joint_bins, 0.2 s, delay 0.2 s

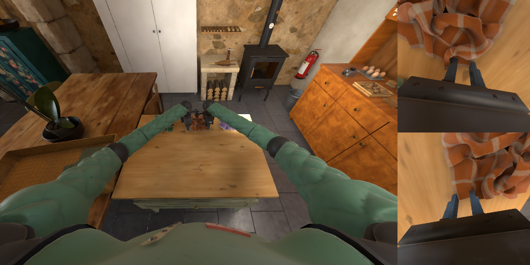R joints 49 19 -63 70 50 -86 -64, 871 -70 801, 0 0 -100, 96 29 0, 27. L joints 46 19 -57 72 46 -88 -33, 863 88 801, 0 0 -100, -96 -28 0, 28. Torso joints 854. Base. Head 0 50. Camera 145 0 1608, 64 0 -77, 0 -100 0

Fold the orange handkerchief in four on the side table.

127 128 128 128 127 129 128 63 128 128 128 127 128 129 128 64 128 128 128 128 128 128
